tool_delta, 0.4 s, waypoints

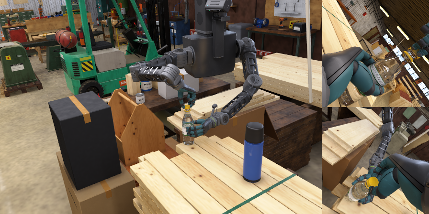R 87 597 1343, -2 100 -3, 83 3 56, 23, tips 17 31 123, 24 70 125, 7 68 125, -10 43 56. L 89 721 1347, -100 -2 1, 1 0 100, 53, tips 15 -13 124, 22 -81 125, 5 -81 125, -13 -82 121. Base. Camera 2090, -3 40 91, 100 8 0

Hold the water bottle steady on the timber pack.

R500500503500500500485t502527489i498486497m499486495r500500500 L500500500500500500485t503468493i499518497m499510498r500505500
